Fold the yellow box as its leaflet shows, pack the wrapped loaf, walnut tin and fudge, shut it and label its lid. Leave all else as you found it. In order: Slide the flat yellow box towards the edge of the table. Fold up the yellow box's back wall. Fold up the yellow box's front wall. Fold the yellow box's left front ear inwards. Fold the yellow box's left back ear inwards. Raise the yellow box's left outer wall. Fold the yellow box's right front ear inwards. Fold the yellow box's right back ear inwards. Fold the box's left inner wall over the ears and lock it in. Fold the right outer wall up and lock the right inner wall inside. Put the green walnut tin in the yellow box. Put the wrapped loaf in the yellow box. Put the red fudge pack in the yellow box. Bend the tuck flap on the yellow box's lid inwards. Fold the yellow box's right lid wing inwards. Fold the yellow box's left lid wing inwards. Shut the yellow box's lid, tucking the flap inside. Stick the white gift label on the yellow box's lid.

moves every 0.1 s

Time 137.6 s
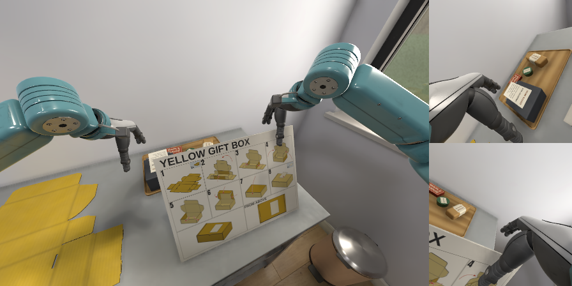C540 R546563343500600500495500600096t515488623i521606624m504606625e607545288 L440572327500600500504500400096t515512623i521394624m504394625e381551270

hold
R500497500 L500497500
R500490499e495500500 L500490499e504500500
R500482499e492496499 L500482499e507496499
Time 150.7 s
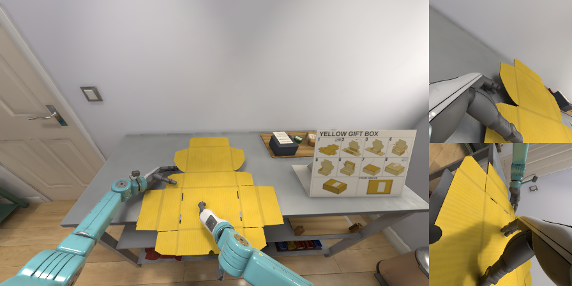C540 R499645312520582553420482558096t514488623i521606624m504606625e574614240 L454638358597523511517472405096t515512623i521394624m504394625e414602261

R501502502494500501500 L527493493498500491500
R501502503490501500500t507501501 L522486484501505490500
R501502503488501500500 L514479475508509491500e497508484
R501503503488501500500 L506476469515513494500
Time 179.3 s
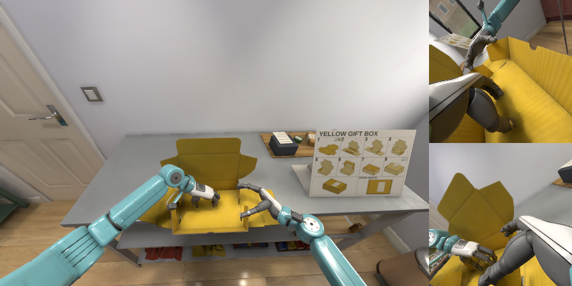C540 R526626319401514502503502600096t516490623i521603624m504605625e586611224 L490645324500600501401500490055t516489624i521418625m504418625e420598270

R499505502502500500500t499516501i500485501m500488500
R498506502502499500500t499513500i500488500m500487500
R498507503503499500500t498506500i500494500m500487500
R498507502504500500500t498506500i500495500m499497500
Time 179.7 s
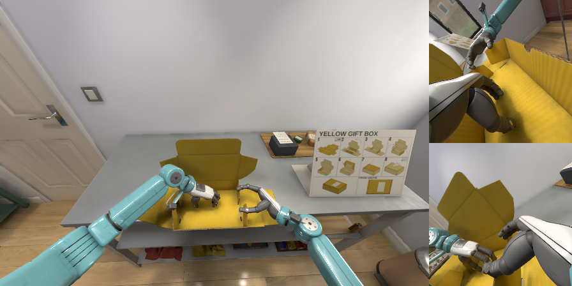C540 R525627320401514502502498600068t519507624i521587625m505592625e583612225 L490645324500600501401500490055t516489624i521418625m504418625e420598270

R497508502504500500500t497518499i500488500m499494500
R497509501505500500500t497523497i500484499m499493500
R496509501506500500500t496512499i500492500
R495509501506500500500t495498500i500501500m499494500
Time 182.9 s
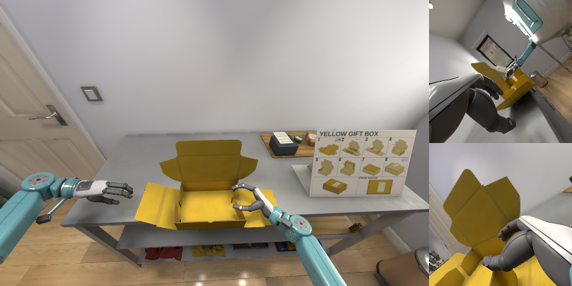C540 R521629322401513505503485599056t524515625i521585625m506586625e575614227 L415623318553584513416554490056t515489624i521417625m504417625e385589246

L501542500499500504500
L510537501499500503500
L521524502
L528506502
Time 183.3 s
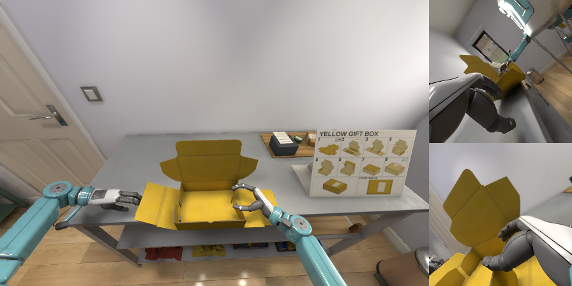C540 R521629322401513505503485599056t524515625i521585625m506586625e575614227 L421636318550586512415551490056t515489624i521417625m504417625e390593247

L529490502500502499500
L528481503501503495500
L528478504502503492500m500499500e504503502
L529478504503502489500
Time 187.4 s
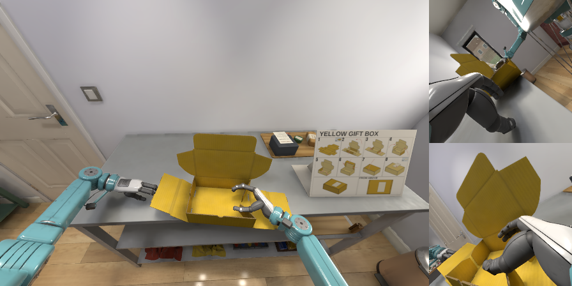C540 R521629322401514504502485599060t520510625i521585625m504586625e576614227 L430639330546589507411546499057t515489624i521417625m504416626e399592263

L495501500499499501500
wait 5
L501501500
hold
hold
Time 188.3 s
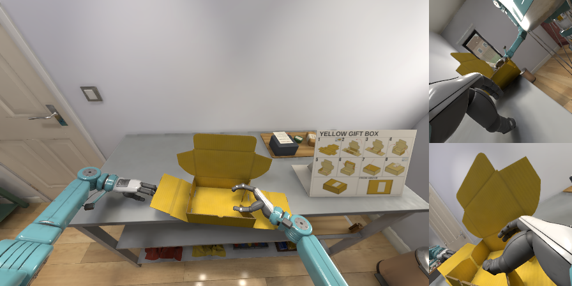C540 R521629322401514504502485599060t520510625i521585625m504586625e576614227 L430639330545589507411545499057t515489624i521417625m504417626e399591263

hold
R500506498501500501500 L512495500500501498500
R501507498e499500500 L522490500500502495500
R501507498501500502500e500500501 L525482500500502493500
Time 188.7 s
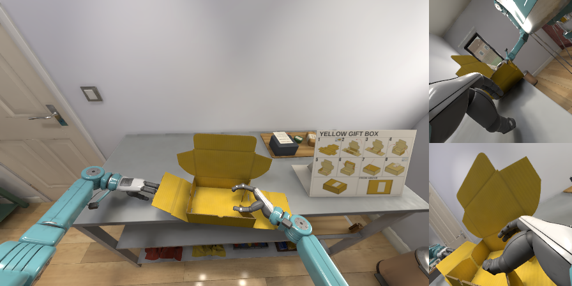C540 R521630322401514504502485599060t521510625i521585625m504586625e576614227 L436637330549587506413550500057t515489624i521417625m504417626e400593263

L522477501500503493500
L522476501501503492500
L525478501502502490500
L527481501502501488500
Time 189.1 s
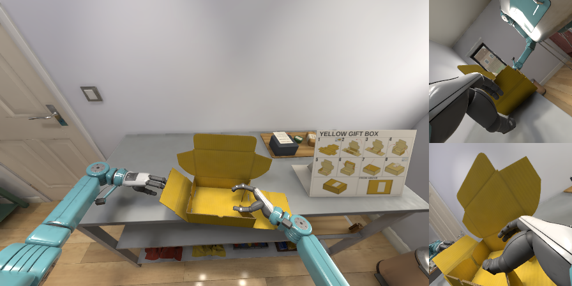C540 R521630322401514504502485599060t521511625i521585625m504586625e577614227 L446626330560580506420560504057t515489624i521417625m504417626e402594263

L529482501502501487500m500500499
L530485501502501488500e511507500
L532487501503501489500
L532489501503501489500
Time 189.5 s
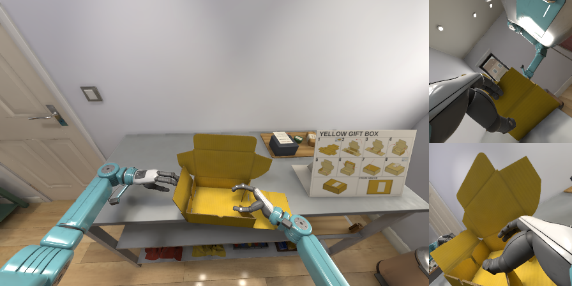C540 R521630322401514504502485599060t521511625i521585625m504586625e577614227 L460620330573568507432573507056t515489624i521417625m504418625e407598263

L531490501503501489500
L520494500
hold
Lm500500501
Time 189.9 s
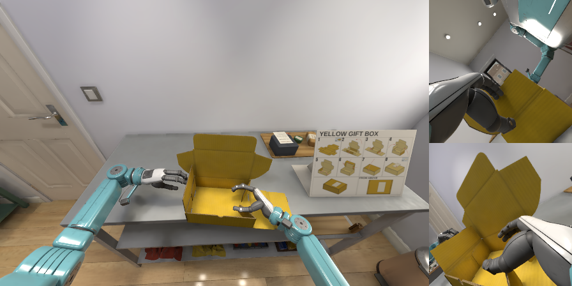C540 R521630322401514504502485599060t521511625i521585625m504586625e577614227 L466617330578562508438578509056t515489624i521418625m504417625e412600263

hold
Li501499500
L506501500501501498500
L517502499502501496500
L523506499503501497500i500498500
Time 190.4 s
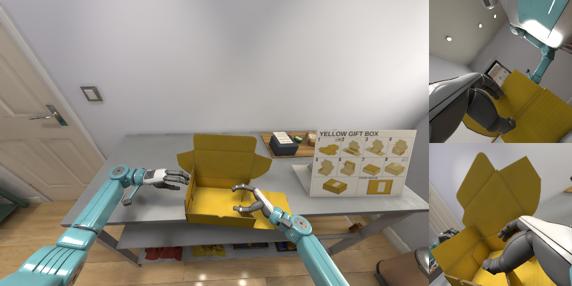C540 R521630322401514504502485599060t521511625i521585625m504586625e577614227 L469618330580559508440579511056t515489624i521418625m504417626e414601263

L521513500504500499500
L517517501506499504500
L516519501507497511500
L515519501507495521500
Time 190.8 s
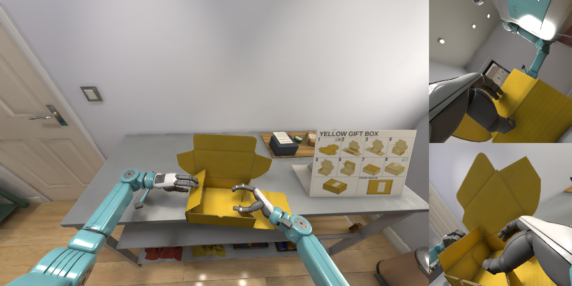C540 R521630322401514504502485599060t521511625i521585625m504586625e577614227 L477624330576563514436575516058t515489624i521414625m504417626e418603262

L515517500507493528500i500503500
L511511501506493525500i500504500
hold
R501507499 Li500503500
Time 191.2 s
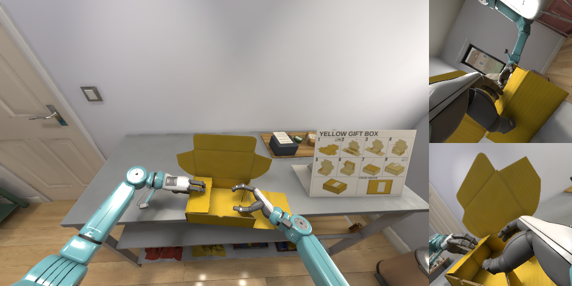C540 R521630322401514504502485599060t521511625i521585625m504586625e577614227 L480629331553581525415550515057t515489624i521416625m504417626e414603259

hold
Li500503500
R501504499 L501502501500500502500t500497500i500504500m500503499
R502492501501500501500i500501500m500501500 L502506502500499508500t500495500i500506500m500505499
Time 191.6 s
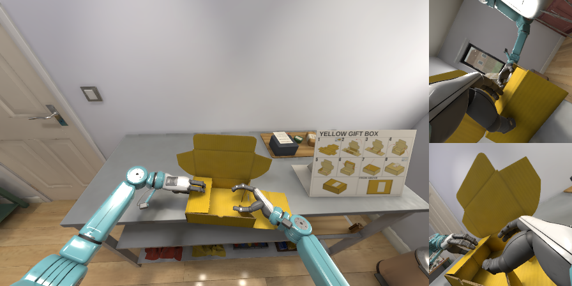C540 R521629322401515504502485599060t520510625i521585625m504586625e577614227 L480629331551582525414548515055t515488624i521416625m504419625e414603259

R507479503500500500500t494496499 L502511503500499514500t500499500m500505500
R523477503i500502500m500502500 L502513504499499516500i499500500m500504500
R541486503t499498500 L501513505499499517500i500499500m500504500
R555495502 L501513505499499519500t500495500i500503500m500501500
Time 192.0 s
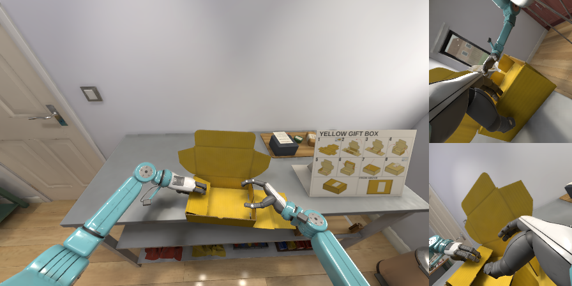C540 R533622323401515504502485599066t515507624i521587625m504587625e584612227 L480635332530592525405527513052t515487624i521418625m504423625e414601262

R559502502500500499500 L500513505499498520500t500492500i500506500m500502500
R546514503499503490500 L500512505499497519500t500493500i500505500
R529525504499506481500 L501511504499496519500t500495500i500505500m500503500
R515535505498508474500 L501510503499496518500t500496500i500505500m500504500
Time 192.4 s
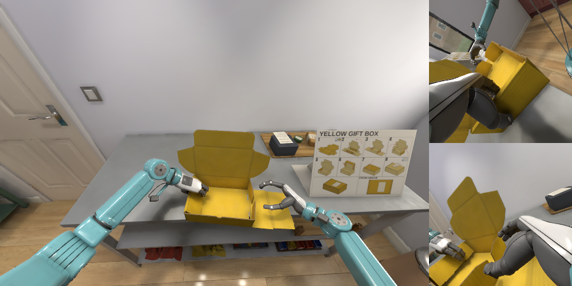C540 R550630324406533509504486599066t515506624i521587625m504588625e593608226 L480639334502597524400500509041t515480624i521423625m504425625e416598268

R508539505497508472500 L501508503499496516500t500496500
R504531503498506480500e512493498 L500508503499497511500t500495500i500504500m500503500
R502522502499503489500 L499508504500498507500t500495499i500504500m500503500
R501517501 L498506503500499504500t500494499i500504500m500504500
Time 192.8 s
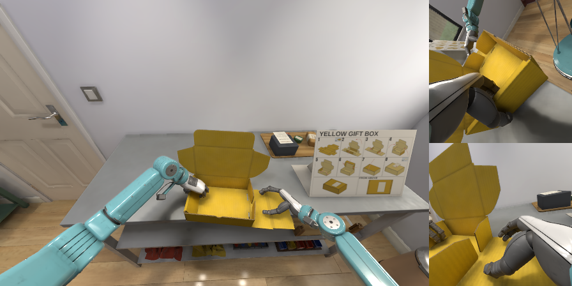C540 R552643325418555514508487599066t515507624i521587625m504588625e597606225 L479642335486596524401485505032t515476624i521428625m504429625e420597271

R500514500 L498503501500499504500t500493499i500505499m500504500
R499513500 L498502501t500493499i500505499m500504500
R498515499 L497502501t501492498i500505499m500504499
R498514499500500499500t494500500 L496502501500501499500t501491498i500506499m500505499
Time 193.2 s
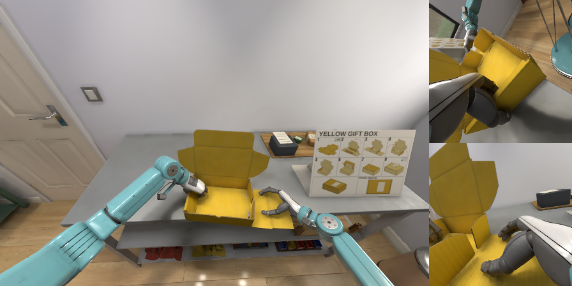C540 R553646326417555514508486599066t522506624i521587625m507587624e595607227 L478643336484596524402482504026t515472623i521431625m504432625e420596272

Rt491500500 L495502501500501498500t501491498i500506499
Rt488500500m497500501 L494502501499501495500t501491498i500507498m500506498
Rt487500499 L493503502499501492500t501490498i499508498m500507498
Rt485500499m496501502 L492503502499502490500i499510498m500508498
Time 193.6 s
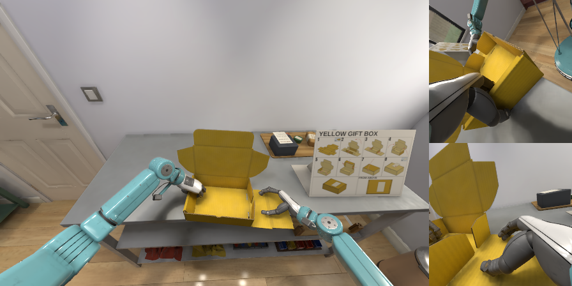C540 R553646326417554515508486599066t523507624i521587625m508587624e595607227 L476643336493597523401491506020t515468623i521432625m504432625e418597271

R498512498t484500499 L491502502499503489500t502491498i499510498m501508498
R498512498t482500499m495501502 L491502502499503489500t502491498i500511498m501509498
Rt481500499m494500501 L491502503499502489500t501491498i500512497m501510497
Rt480499499 L492502503499502489500t501492498i500512497m500510497
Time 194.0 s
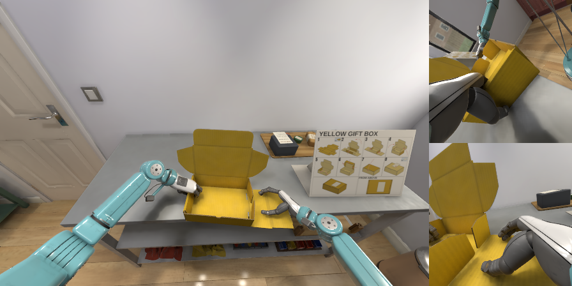C540 R553645326417554515509486599066t521507624i521587625m506587625e595607227 L474644336510597522401508510009t516461621i521437624m505437625e415598268

Rt479499498m494500501 L493502503499502489500t500492498i500512497m500510497
Rt478499498m493500501 L495501502500501493500t500492497i499512496m500510496
Rt478500498 Lt501492497i499512496m500510496
Rt477500498m493500501 L497500502500500500500t501491497i499513495m500511496
